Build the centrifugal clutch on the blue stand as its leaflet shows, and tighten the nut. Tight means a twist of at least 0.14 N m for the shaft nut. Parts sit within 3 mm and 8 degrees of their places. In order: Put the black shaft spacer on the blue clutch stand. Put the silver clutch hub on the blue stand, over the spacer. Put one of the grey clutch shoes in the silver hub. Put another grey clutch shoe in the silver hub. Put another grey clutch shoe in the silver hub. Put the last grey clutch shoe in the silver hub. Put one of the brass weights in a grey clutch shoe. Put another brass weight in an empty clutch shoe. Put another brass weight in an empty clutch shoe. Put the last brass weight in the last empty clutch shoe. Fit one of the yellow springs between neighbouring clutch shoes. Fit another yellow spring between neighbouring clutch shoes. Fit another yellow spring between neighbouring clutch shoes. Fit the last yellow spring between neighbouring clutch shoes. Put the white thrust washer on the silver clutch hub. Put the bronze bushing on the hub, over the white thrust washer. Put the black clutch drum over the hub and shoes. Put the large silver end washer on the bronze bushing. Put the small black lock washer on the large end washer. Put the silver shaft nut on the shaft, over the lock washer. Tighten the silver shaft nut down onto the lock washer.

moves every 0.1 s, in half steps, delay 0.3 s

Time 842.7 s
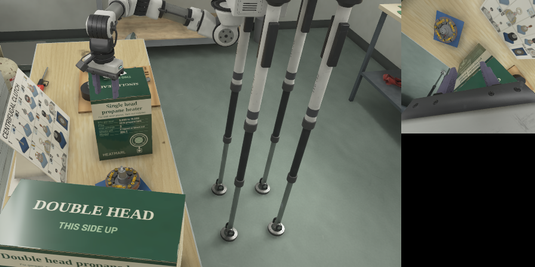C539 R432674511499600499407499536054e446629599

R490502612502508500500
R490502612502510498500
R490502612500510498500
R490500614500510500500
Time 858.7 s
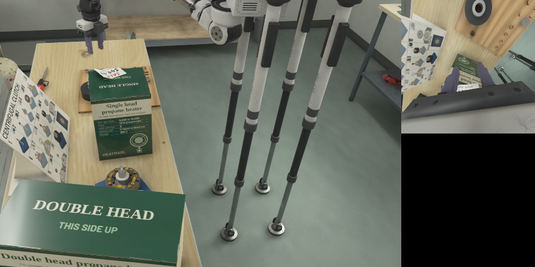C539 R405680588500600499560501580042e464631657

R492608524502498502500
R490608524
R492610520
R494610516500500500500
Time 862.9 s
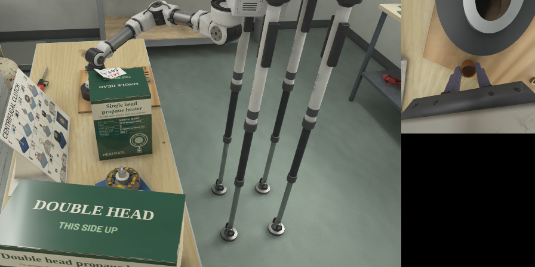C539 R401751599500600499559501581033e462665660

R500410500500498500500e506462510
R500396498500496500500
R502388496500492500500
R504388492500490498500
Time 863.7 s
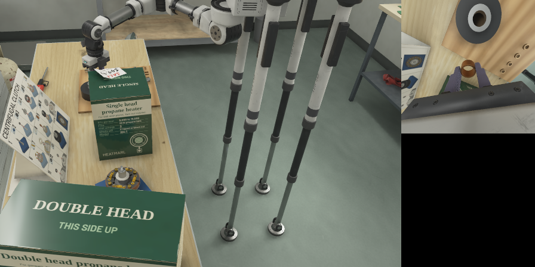C539 R402715598500600499554501584033e464646662

R509390474498488498500
R511394470500490500500
R517404454500490500500
R523418438500488500500
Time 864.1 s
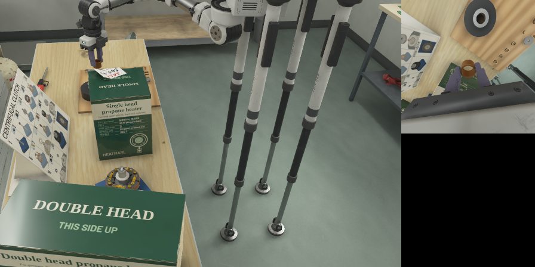C539 R403692593500600499546501589033e464635659

R530448419500488500500
R534476403500488500500
R536494395500488500500e467496441
R536498393500488500500
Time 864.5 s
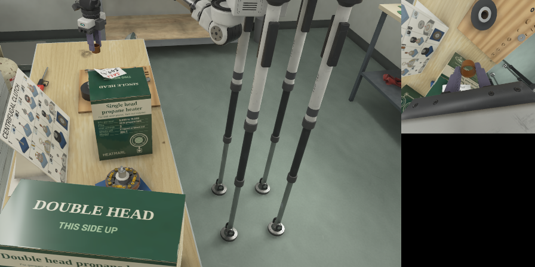C539 R407672582499600499538501593033e462625651

R538500393500488500500
R538500393498490500500
R538500393498490500500
R538500395500488500500
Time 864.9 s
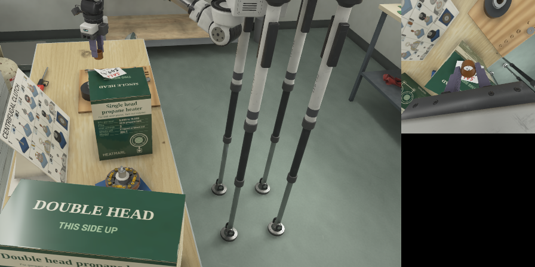C539 R415671559500600500529501596033e455624637

R538500395500488500500
R538500393500488500500
R538500393498488500500
R540500395498488502500
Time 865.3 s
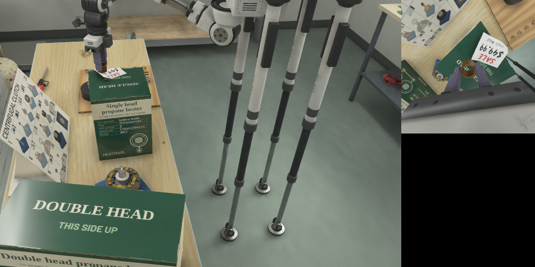C539 R423671537500600499521501598033e450623620

R538500395500490502500
R538502395500490500500
R538512395498488500500e504518402
R536526401498488500500
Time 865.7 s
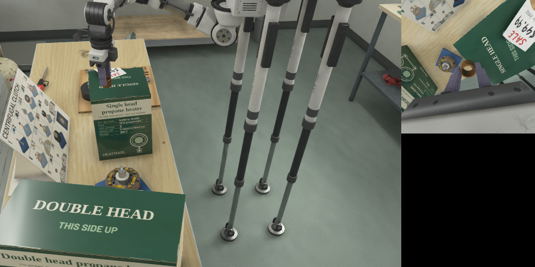C539 R432671514499600499513501599033e449622599

R532548413500488500500
R528572425500488502500
R523590436498488502500
R519598446498490500500
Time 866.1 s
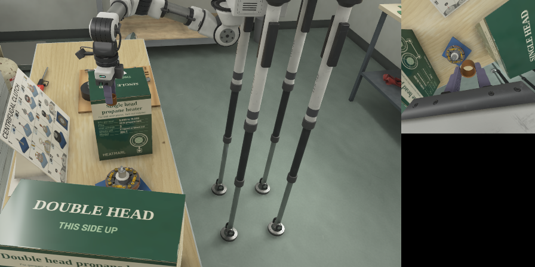C539 R439674492500600499504501600033e450627579

R515602454500490500500
R513602460500488500500
R511598472498488500500
R504590486498490500500
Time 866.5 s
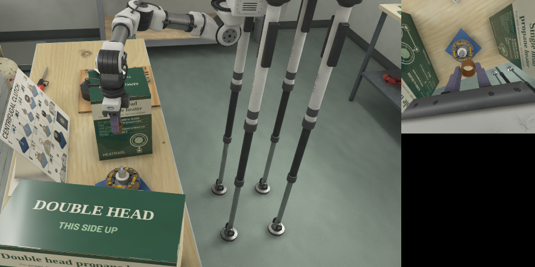C539 R444694478500600499496501600033e451638567

R502576496
R500558498500498502500
R500540500500498502500
R500524500
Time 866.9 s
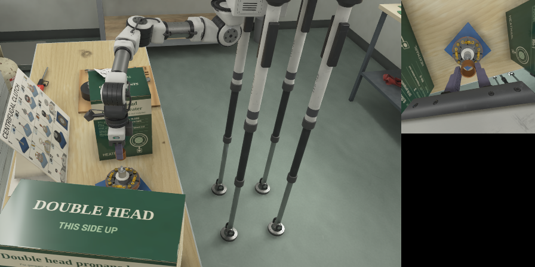C539 R446714473500600499488501599033e452648563

R500510500
hold
hold
hold
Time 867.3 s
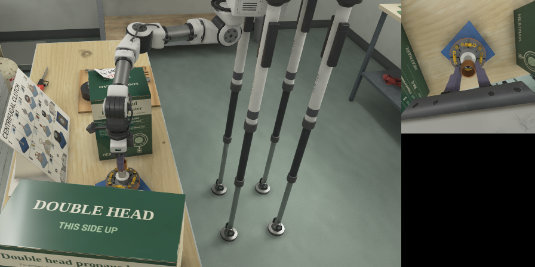C539 R446722473499600499487501599033e452651562

hold
R500502500
R498506500
R498510500
R498510500
R500510500
R500512500
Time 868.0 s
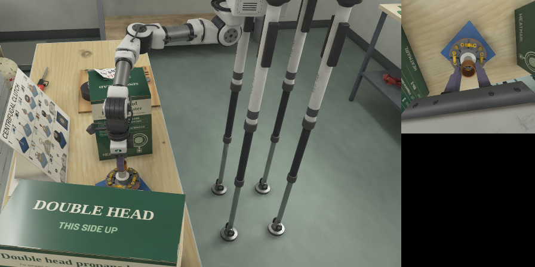C539 R446723473499600499487501599033e452651562

R500512500
R500512498
R500510498
R500510500
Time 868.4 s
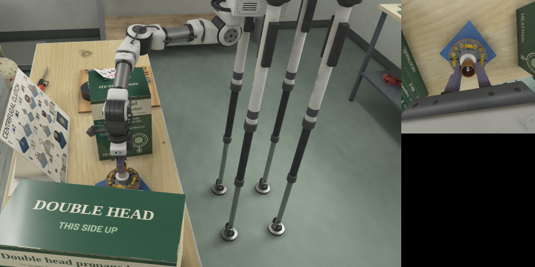C539 R446725473499600499487501599033e452653562

R500510500
R500510500
R500510500
R500512500
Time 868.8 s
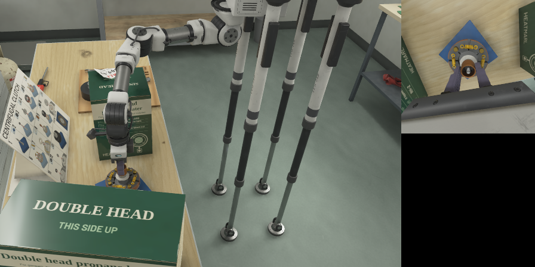C539 R446728473499600499487501599033e452654562

R500512500
R500510500
hold
hold
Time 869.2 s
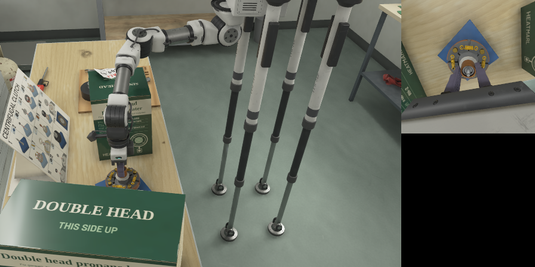C539 R446730473499600499487501599033e452655561

R500502500502500500510
R500502500502500500507
R500502500500500500500
hold
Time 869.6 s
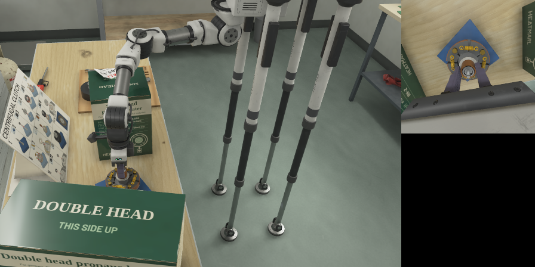C539 R446731473499600499487501599033e452655561

hold
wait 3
R500490500
R500476500
R500454500
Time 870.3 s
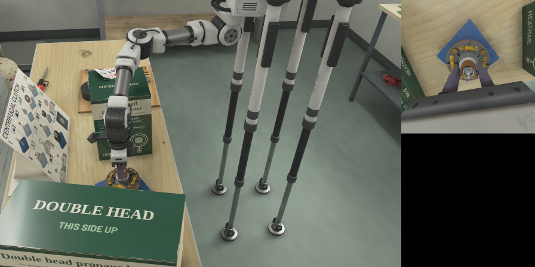C539 R446731473499600499487501599040e452655561

R500434502500502500528
R498410504500504500500
R496398510500508500500
R492394520500510500500
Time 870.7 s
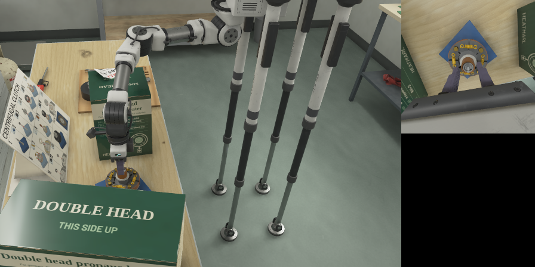C539 R445722473499600499488501599040e452651562

R487396534500510500500
R483400546500510498500
R479404554500512498500
R477410560500512500500
